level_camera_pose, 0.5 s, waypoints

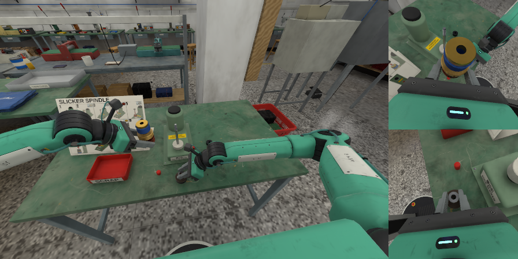R -61 562 310, -70 71 1, 1 0 100, 27. L -173 368 338, 59 67 44, 59 0 -80, 53. Base. Head -9 43. Camera 610, 0 68 73, 100 0 0
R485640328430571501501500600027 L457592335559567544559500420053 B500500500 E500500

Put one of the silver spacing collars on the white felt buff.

R486600355432571518526500597000 L457592335559567544559500420043
